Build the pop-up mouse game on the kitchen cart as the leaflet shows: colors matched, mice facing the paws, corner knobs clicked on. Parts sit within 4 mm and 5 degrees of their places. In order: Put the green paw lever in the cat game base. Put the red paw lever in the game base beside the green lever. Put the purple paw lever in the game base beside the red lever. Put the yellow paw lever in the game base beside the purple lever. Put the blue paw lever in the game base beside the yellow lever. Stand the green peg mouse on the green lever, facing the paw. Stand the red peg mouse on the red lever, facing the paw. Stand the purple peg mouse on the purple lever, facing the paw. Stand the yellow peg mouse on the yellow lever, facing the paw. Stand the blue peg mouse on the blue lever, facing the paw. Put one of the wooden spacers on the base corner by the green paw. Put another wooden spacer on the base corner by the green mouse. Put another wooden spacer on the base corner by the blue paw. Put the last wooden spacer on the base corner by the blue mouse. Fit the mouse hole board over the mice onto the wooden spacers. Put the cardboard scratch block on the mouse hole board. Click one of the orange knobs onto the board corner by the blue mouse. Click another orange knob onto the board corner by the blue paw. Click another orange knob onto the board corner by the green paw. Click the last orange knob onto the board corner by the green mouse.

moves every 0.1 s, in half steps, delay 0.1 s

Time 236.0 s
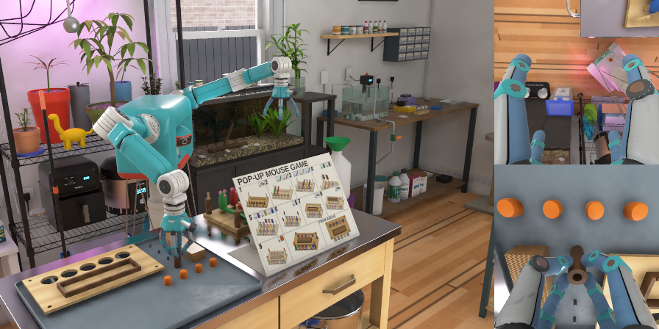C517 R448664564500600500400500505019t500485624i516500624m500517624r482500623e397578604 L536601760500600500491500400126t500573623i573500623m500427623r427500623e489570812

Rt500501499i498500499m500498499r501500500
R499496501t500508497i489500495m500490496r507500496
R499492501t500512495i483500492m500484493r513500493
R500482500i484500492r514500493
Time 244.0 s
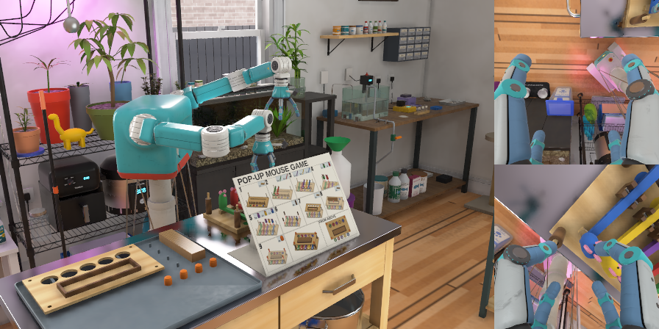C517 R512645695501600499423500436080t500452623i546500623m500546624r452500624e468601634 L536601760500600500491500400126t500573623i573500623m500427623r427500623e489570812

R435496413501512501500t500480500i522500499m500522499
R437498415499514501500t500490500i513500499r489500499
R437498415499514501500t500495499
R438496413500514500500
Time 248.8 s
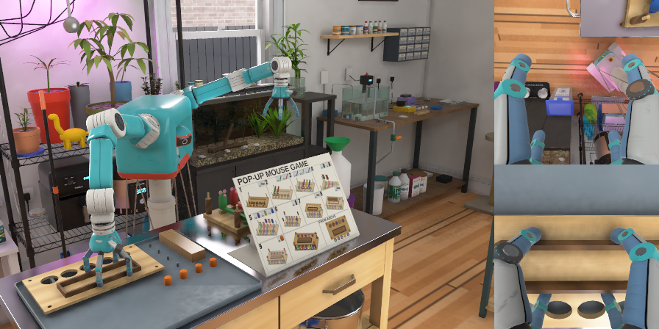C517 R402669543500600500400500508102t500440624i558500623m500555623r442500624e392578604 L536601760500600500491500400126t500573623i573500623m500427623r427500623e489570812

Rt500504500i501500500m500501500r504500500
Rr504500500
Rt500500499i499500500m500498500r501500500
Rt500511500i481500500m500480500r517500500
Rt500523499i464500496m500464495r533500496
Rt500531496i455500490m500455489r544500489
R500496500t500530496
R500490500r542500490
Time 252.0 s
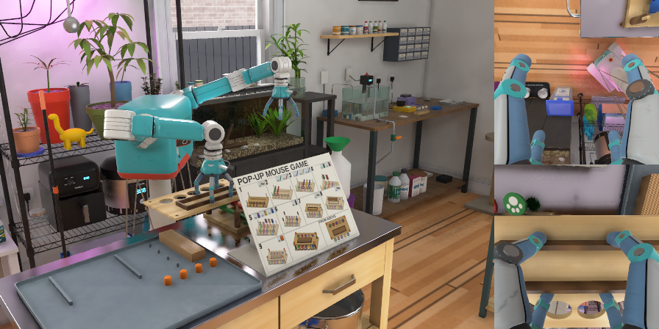C517 R476641625500600500400500506093t500446623i554500623m500552623r448500623e411583603 L536601760500600500491500400126t500573623i573500623m500427623r427500623e489570812

R575494572
R574496573
R574496573501498499500
R574496573
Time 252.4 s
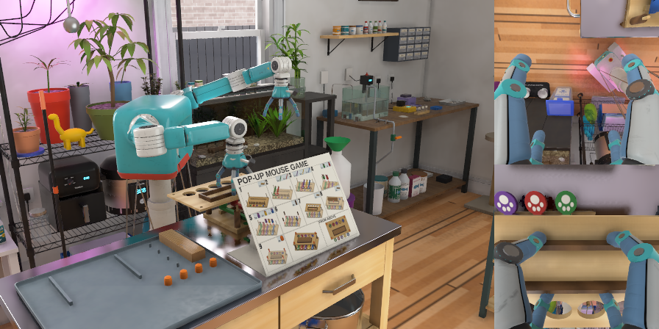C517 R493641641500600500400500506093t500446623i554500623m500552623r448500623e433594607 L536601760500600500491500400126t500573623i573500623m500427623r427500623e489570812

R572496572500500500500
R572498572
R566500567
R551504553
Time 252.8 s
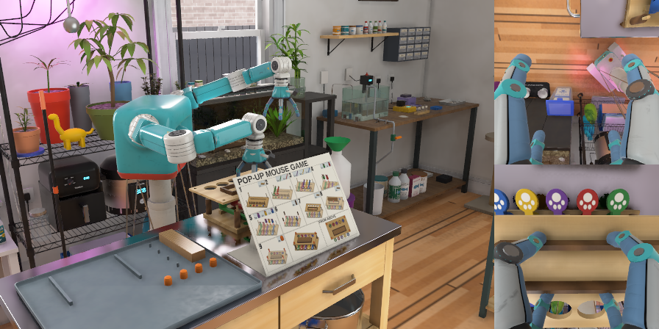C517 R508641655500600500400500506093t500446623i554500623m500552623r449500623e449598615 L536601760500600500491500400126t500573623i573500623m500427623r427500623e489570812

R532508536
R514504518
R503498505
hold
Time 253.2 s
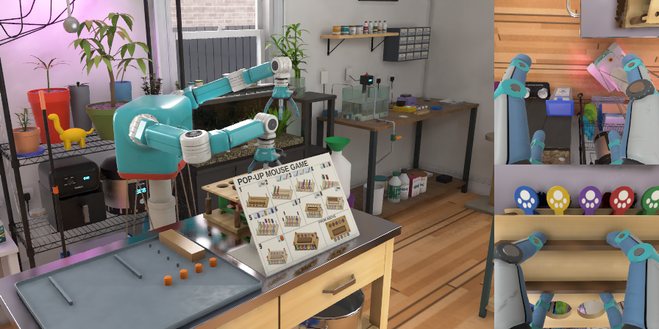C517 R517643663500600500400500506093t500446623i554500623m500552623r449500623e458601623 L536601760500600500491500400126t500573623i573500623m500427623r427500623e489570812

hold
R496498502
R493502502500500503500
R493510502
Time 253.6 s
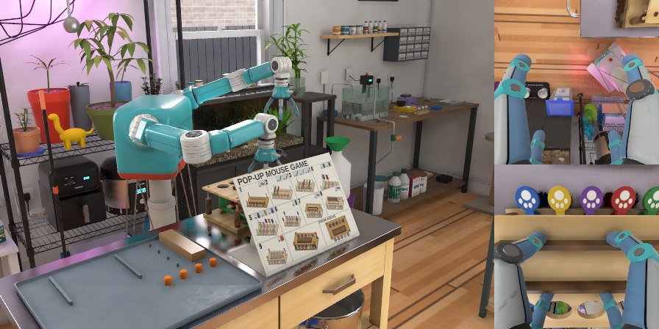C517 R516644663499600500400499505093t500446623i554500623m500552623r449500623e458601623 L536601760500600500491500400126t500573623i573500623m500427623r427500623e489570811

R496514502500498503500
R497510500
hold
R499496501
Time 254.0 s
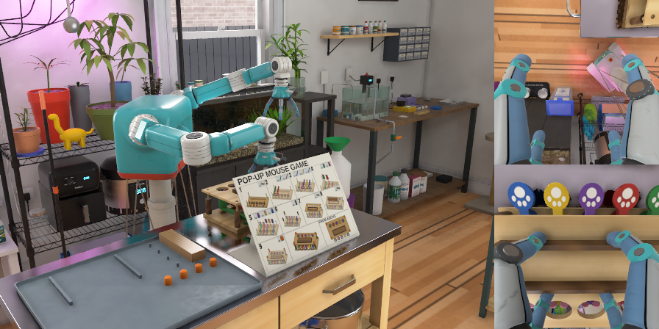C517 R516647664498600500400498505093t500446623i554500623m500552623r449500623e458602623 L536601760500600500491500400126t500573623i573500623m500427623r427500623e489570811

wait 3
R497496500500502500500
R497498500
R497500500
R497500500
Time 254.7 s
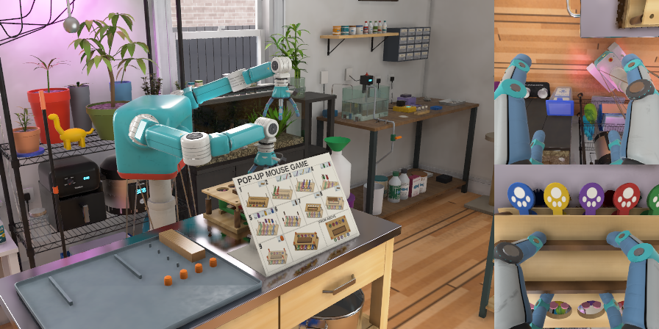C517 R516648663499600500400499505093t500446623i554500623m500552623r449500623e458603623 L536601760500600500491500400126t500573623i573500623m500427623r427500623e489570811

R497502500
R497504500
R499506501
R499510501
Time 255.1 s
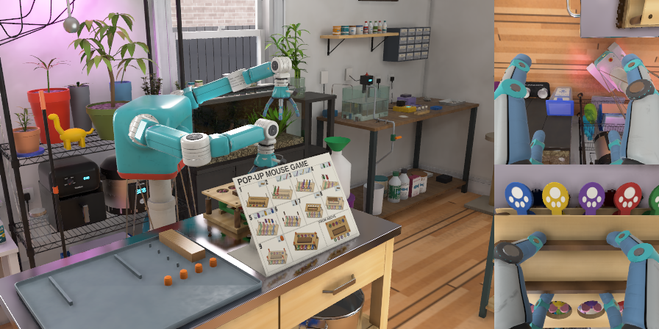C517 R516649663498600500400498505093t500446623i554500623m500552623r449500623e458603623 L536601760500600500491500400126t500573623i573500623m500427623r427500623e489570811

R497510500
R497510500
R497510500
R497508500
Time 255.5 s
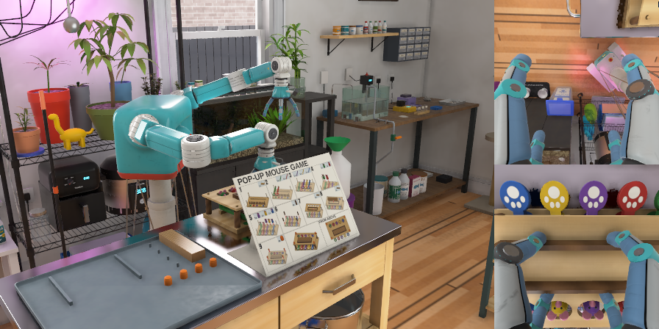C517 R516653664498600500400498505093t500446623i554500623m500552623r449500623e458605623 L536601760500600500491500400126t500573623i573500623m500427623r427500623e489570811

Ri457501491m499457489r542501490
Ri457501491m499457489r542501490
Ri457501491m499457489r542501490
Rt500530496i457501491m499457489r542501490
R497496500t500522499i467501495m499467494r532501494
Rt500508500i488500500m500488500r511500500
Rt500499500i501500500m500501500r499500500
Rt500498500i502500500m500502500r498500500
Rt500497500i503500500m500503500r497500500
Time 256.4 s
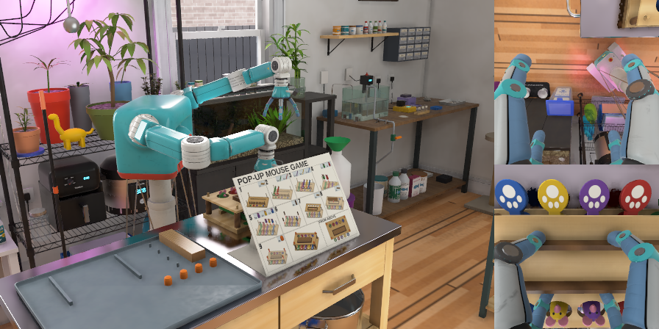C517 R516654663498600500400498506098t500443623i557500623m500555623r446500623e457605623 L536601760500600500491500400126t500573623i573500623m500427623r427500623e489570811

Rt500497500i503500500m500503500r497500500
R497492497t500489499i512500500m500512500r488500500
R490472491t500488499i515500499m500514499r486500499
R478454480500496500500t500492500i509500500m500510500r490500500
R458456460500484500500t500498501i501500500m500503500
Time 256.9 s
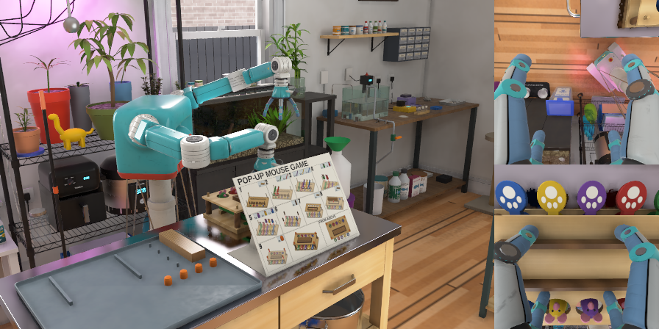C517 R515650662498600500400498505121t500432623i570500623m500566623r434500623e455603621 L536601760500600500491500400126t500573623i573500623m500427623r427500623e489570811

R443468441500472500500t500501501i497500500
R440482439500466500500r501500500
R444492445501464501500t500501500
R450496451501462501500
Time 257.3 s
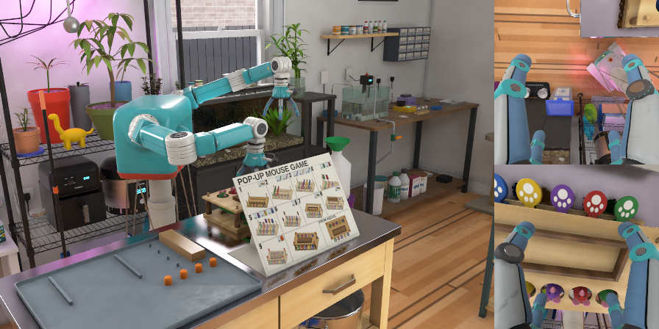C517 R503645650499600500401499484123t500432623i568500623m500568623r432500624e442598611 L536601760500600500491500400126t500573623i573500623m500427623r427500623e489570811

R453498453500464500500
R455498455500464500500
R456496456500464500500
R459496459500464500500
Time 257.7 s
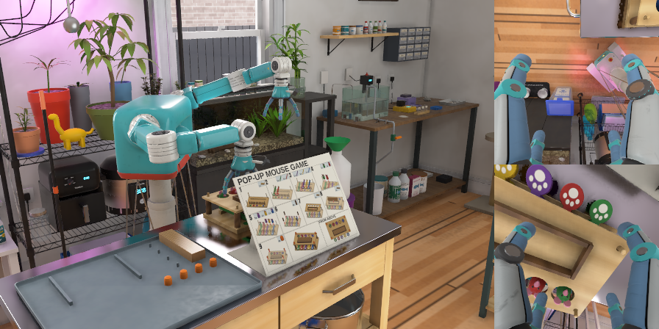C517 R493645640499600500410499457122t500432623i568500623m500568623r433500623e429594605 L536601760500600500491500400126t500573623i573500623m500427623r427500623e489570811

R459498459500464500500
R458498460501464501500
R459498459501464501500 L497496500
R461498460500464500500
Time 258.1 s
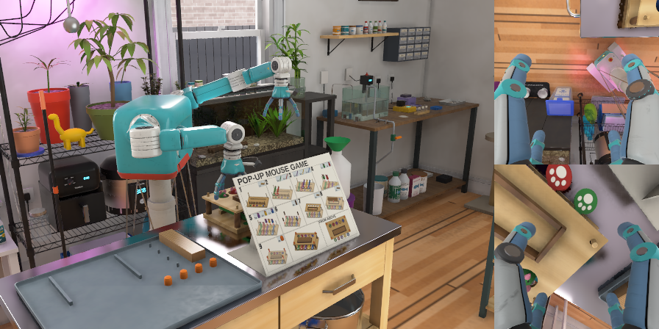C517 R485645631498600500425499434122t500432623i568500623m500568623r433500623e417589602 L536601760500600500491500400126t500573623i573500623m500427623r427500623e489570811

R461496460501462499500
R458496460501462499500
R456498459500464500500
R456502456500464500500
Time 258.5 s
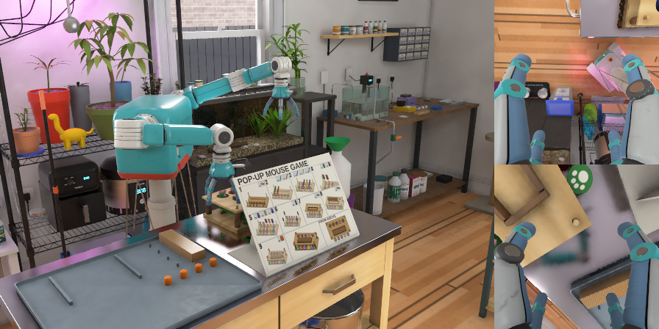C517 R476645622499600500447500415122t500432623i568500623m500568623r433500623e406581603 L536601760500600500491500400126t500573623i573500623m500427623r427500623e489570811

R455506455500464500500
R452512452500464500500
R449518449500464500500
R446528444501464499500
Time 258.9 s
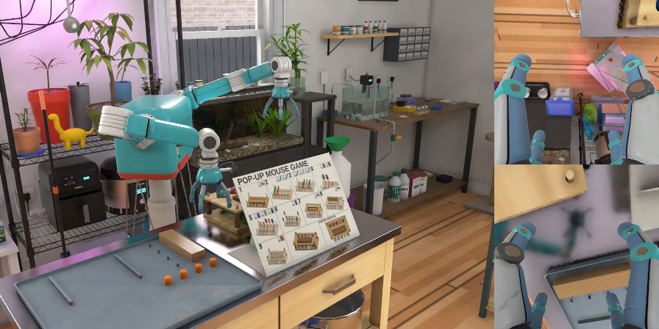C517 R466647611500600500472500404122t500432623i568500623m500568623r433500623e396572606 L536601760500600500491500400126t500573623i573500623m500427623r427500623e489570811

R441536440501466499500
R437544436500478500500
R437550439500490500500
R450550451
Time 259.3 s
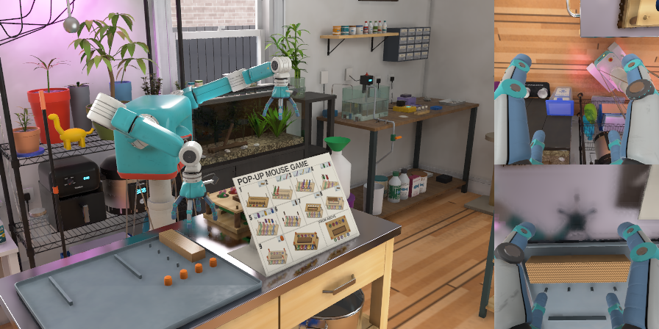C517 R453656598500600500492500400122t500432623i568500623m500568623r433500623e391567609 L536601760500600500491500400126t500573623i573500623m500427623r427500623e489570811

R464546465
R481526483
hold
R499498501
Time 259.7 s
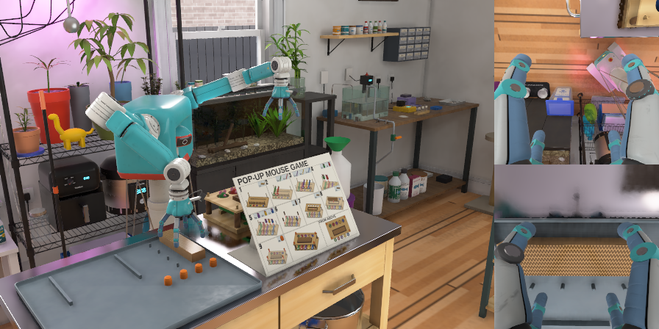C517 R447664591500600500492500400122t500432623i568500623m500568623r433500623e391568608 L536601760500600500491500400126t500573623i573500623m500427623r427500623e489570811

hold
hold
hold
R499502501t500504500i495500500m500495500r504500500
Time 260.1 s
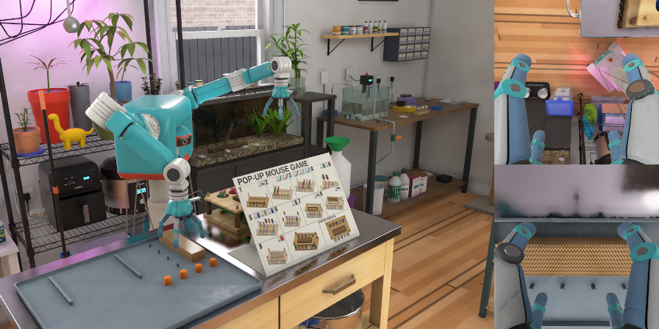C517 R447665591500600500492500400122t500432623i568500623m500568623r433500623e392568608 L536601760500600500491500400126t500573623i573500623m500427623r427500623e489570811

R496506502
R496508502t500504500i495500500r504500500
R497508500t500503500i495500500m500496500r504500500
R497508500i495500500m500496500r504500500
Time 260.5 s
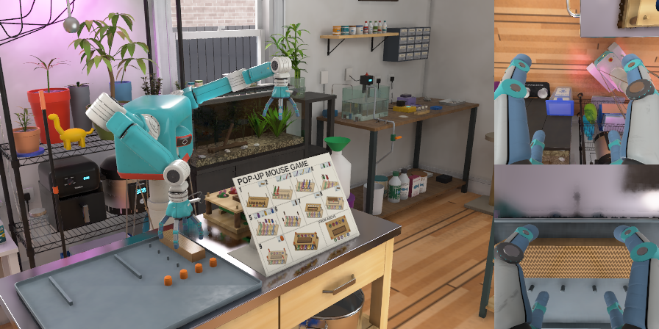C517 R447666592500600500492500400113t500437624i562500623m500563623r437500624e392568608 L536601760500600500491500400126t500573623i573500623m500427623r427500623e489570812

R497508500t500502500i495500500m500496500r504500500
R497508500t500503500i495500500m500496500r504500500
R497508500t500503500i495500500m500496500r504500500
R497508500t500503500i495500500m500496500r504500500
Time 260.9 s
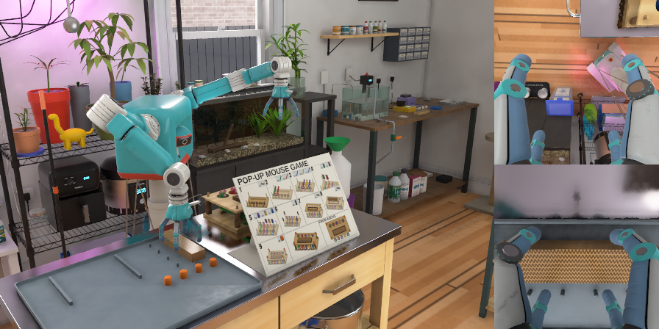C517 R446668592500600500492500400106t500439624i557500623m500559623r441500623e392569607 L536601760500600500491500400126t500573623i573500623m500427623r427500623e489570811

R499508501t500503500i495500500m500496500r504500500
R499508501t500503500i495500500m500496500r504500500
R499506501t500504500i495500500m500496500r504500500
R499502499t500504500i495500500m500495500r504500500
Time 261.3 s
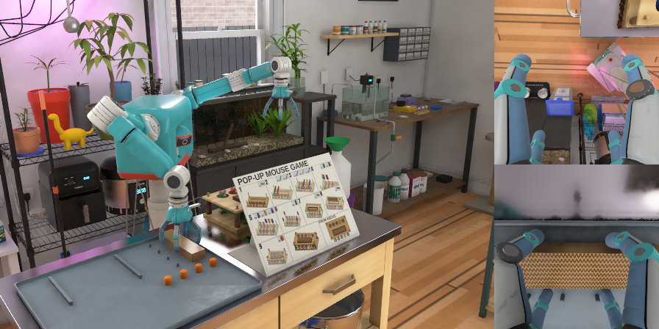C517 R446671592500600500492500400096t500444624i551500623m500554623r446500623e393571607 L536601760500600500491500400126t500573623i573500623m500427623r427500623e489570811

Rt500504500i495500500m500495500r504500500
Rt500504500i495500500m500495500r504500500
Rt500504500i495500500m500495500r505500500
Rt500504500i495500500m500495500r505500500
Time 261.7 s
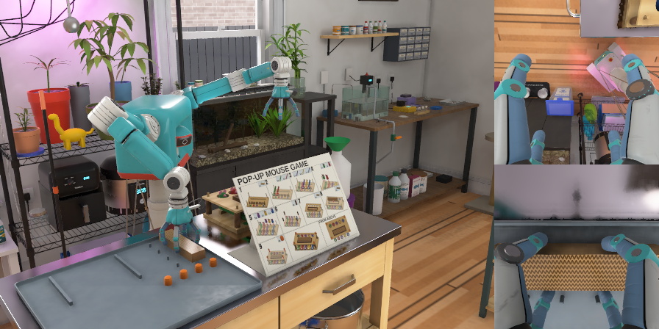C517 R446671592500600500492500400086t500449624i545500623m500548623r451500623e393571607 L536601760500600500491500400126t500573623i573500623m500427623r427500623e489570811

Rt500504500i495500500m500495500r505500500
Ri495500500m500495500r505500500
Rt500504500i500500501m500500499r505500500
Rt500504500i501500500m500501500r505500500
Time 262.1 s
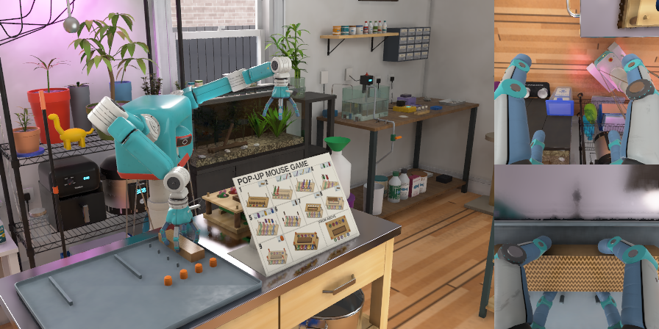C517 R446671592500600500492500400077t500453624i542500623m500544623r456500623e393571607 L536601760500600500491500400126t500573623i573500623m500427623r427500623e489570811

Rt500504500m500501500r499500500
Rt500505500r499500500
Rt500504499i493500499m500493499r507500499
Rt500513497i480500496m500479496r522500495
R499496501t500521494i468500490m500466490r534500489
R499492501t500523493i467500488m500466489r535500487
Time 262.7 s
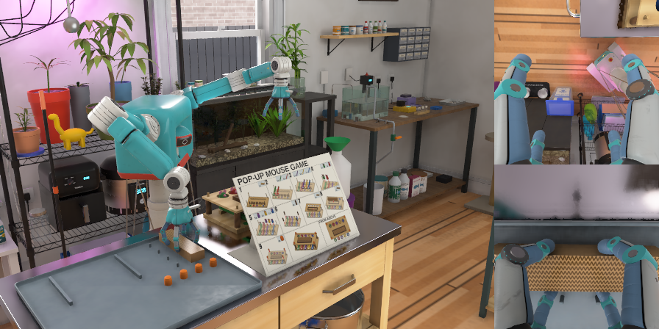C517 R446671592500600500492500400071t500458623i540500623m500542623r459500623e393571607 L536601760500600500491500400126t500573623i573500623m500427623r427500623e489570811

R500482500r534500488
R500462500t500522494i468500489
R500440503500502500500
R508420509500506500500e477472517
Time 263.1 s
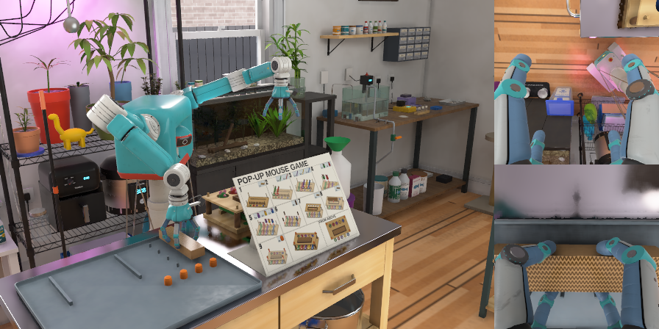C517 R446666592500600500492500400069t500459623i539500623m500541623r460500623e391567609 L536601760500600500491500400126t500573623i573500623m500427623r427500623e489570811

R520412520500514500500
R530424532500524500500
R538442542500532500500
R542456543500534500500
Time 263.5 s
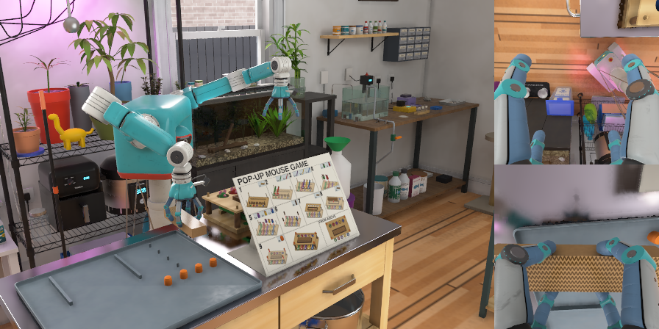C517 R452649597500600500478500402069t500459623i539500623m500541623r460500623e388563611 L536601760500600500491500400126t500573623i573500623m500427623r427500623e489570811

R542468543501536501500
R541476541500536500500
R539482540500534500500
R536486540500536500500
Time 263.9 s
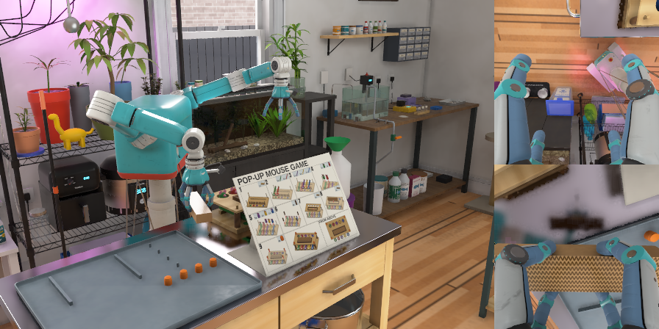C517 R461642607500600500453500412069t500459623i539500623m500541623r460500623e393568608 L536601760500600500491500400126t500573623i573500623m500427623r427500623e489570812

R535490539500536500500
R535492539501536499500
R536494537500536500500m499467490
R536496537500534500500m499467490
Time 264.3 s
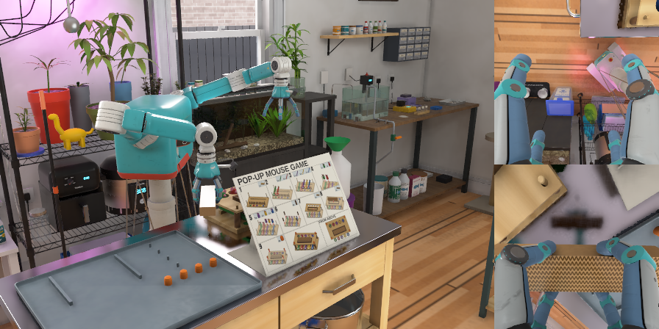C517 R469641615500600500431500428069t500459623i539500623m500541623r460500623e400576604 L536601760500600500491500400126t500573623i573500623m500427623r427500623e489570812

R536496537499534499500m499467489
R535496539499536499500m499468489
R536498540500536500500m498468489
R536498540500536500500m498468490
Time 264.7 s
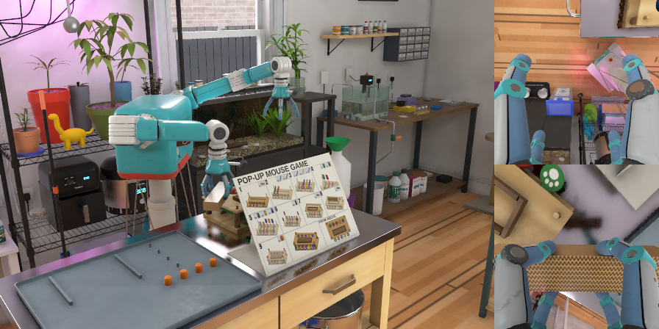C517 R476641623500600500416500446069t500459623i539500622m500541623r460500623e407583602 L536601760500600500491500400126t500573623i573500623m500427623r427500623e489570812

R536498540500536500500m498468490
R539498543501534499500m498468489
R541498544501534499500m498468489
R544496547500536500500m498468489
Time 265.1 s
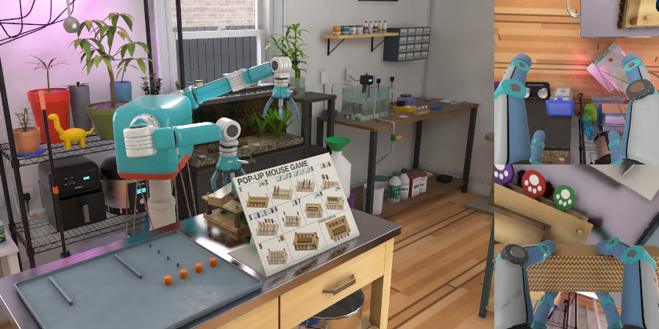C517 R486641633500600500404500473069t500459623i539500623m500541623r460500623e422593603 L536601760500600500491500400126t500573623i573500623m500427623r427500623e489570812

R547496552500536500500m498468489
R555498559500534500500m498468489
R561498564499530499500m498468489
R564500570499518499500m498468489
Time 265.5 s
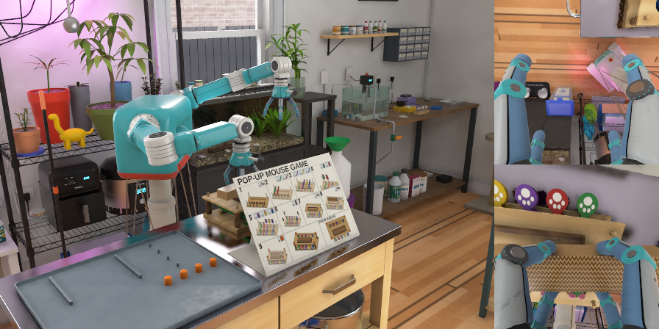C517 R498641645500600500400500500069t500459623i539500622m500541623r460500623e439600609 L536601760500600500491500400126t500573623i573500623m500427623r427500623e489570812

R562504568m498468489
R549510554m498468489
R532512536m498468489
R514508518m498468489
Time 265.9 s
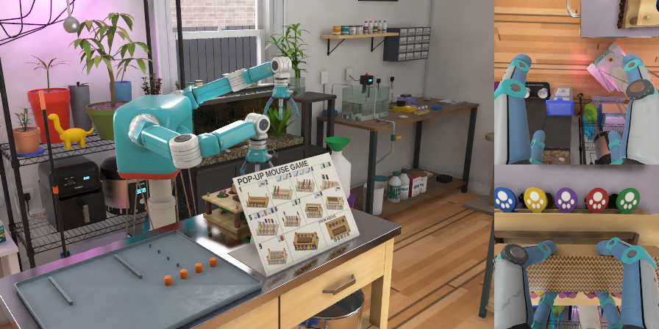C517 R511643658500600500400500505069t500459623i539500622m500541623r460500623e453604618 L536601760500600500491500400126t500573623i573500623m500427623r427500623e489570812

Rm497468489
Rm497468489
Rm497468490
Rm497468490
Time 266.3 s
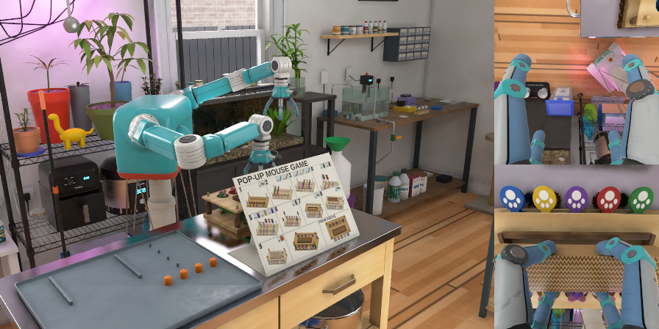C517 R512644659500600500400500505069t500459623i539500623m500541623r460500623e453604619 L536601760500600500491500400126t500573623i573500623m500427623r427500623e489570812

R497500500m497468489
R497506500m497468489
R497512500m497468489
R497514500m497468489
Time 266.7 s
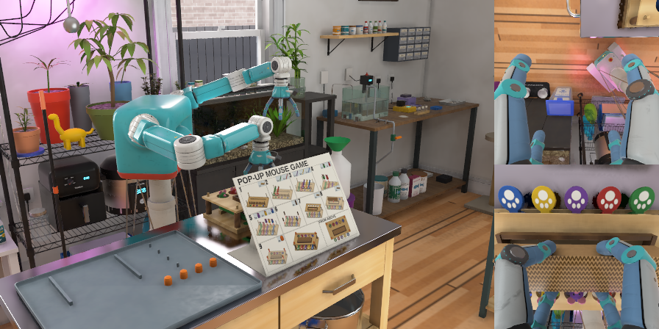C517 R512645659500600500400500505069t500459623i539500622m500541623r460500623e453604619 L536601760500600500491500400126t500573623i573500623m500427623r427500623e489570812

R497512500m497468489
R497510500m497468489
R499510501m497468489
R499512501m497468489
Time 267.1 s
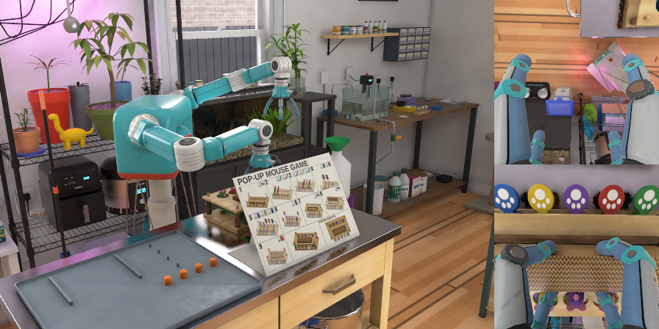C517 R512649659500600500400500505069t500459623i539500622m500541623r460500623e453606619 L536601760500600500491500400126t500573623i573500623m500427623r427500623e489570812

R497510500m497468489
R497506500m497468489
Rm497468489
Rm496468490
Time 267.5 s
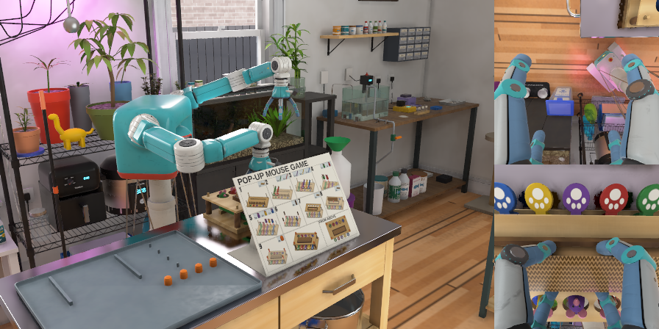C517 R512651659500600500400500505069t500459623i539500622m500541623r460500623e453607619 L536601760500600500491500400126t500573623i573500623m500427623r427500623e489570812

Rm496468490
Rm496468490
Rt500516497i475500493m497475494r526500493
Rt500506499i491500499m499491499r509500499
Rt500499500i501500500m500501500r499500500
R499496499t500498500i502500500m500502500r498500500
Rt500497500i503500500m500503500r497500500
Rt500496500i503500500m500503500r497500500
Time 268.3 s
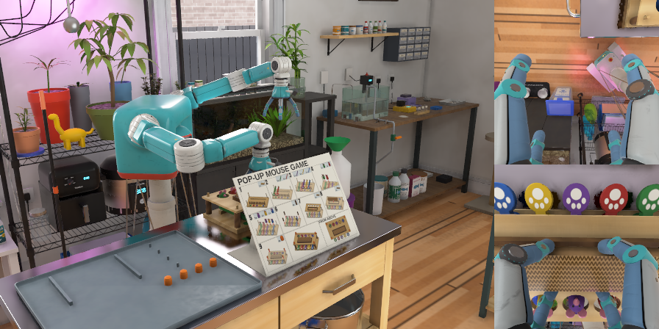C517 R512651659500600500400500505074t500456623i542500623m500544623r457500623e453607619 L536601760500600500491500400126t500573623i573500623m500427623r427500623e489570812

R496494499t500489500i512500500m500511500r488500500
R484480488i514500500m500511500r487500500
R467466471t500494500i509500500m500506500r492500500
R446468450i503500500r498500500
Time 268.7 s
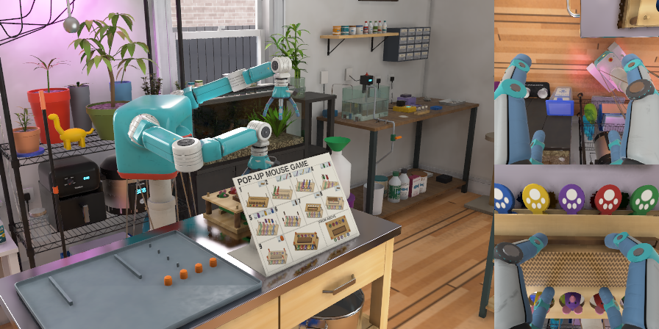C517 R509647656500600500400500505094t500446623i554500623m500554623r446500623e449605616 L536601760500600500491500400126t500573623i573500623m500427623r427500623e489570812

R428480434i499500500
R422490426
R422494426
R420496427e399448467
